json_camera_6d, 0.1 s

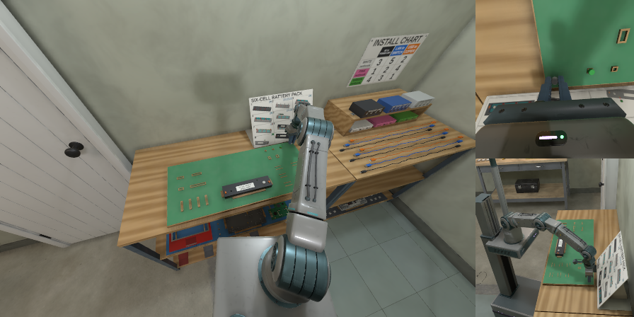R 336 -105 989, 0 66 75, -96 21 -18, 13. Base. Camera 720, 0 -66 -75
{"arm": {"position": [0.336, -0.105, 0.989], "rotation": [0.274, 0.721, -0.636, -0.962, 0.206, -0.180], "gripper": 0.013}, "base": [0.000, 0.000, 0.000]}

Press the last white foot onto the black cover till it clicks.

{"arm": {"position": [0.320, -0.107, 0.966], "rotation": [0.274, 0.721, -0.636, -0.962, 0.207, -0.180], "gripper": 0.000}, "base": [0.000, 0.000, 0.000]}
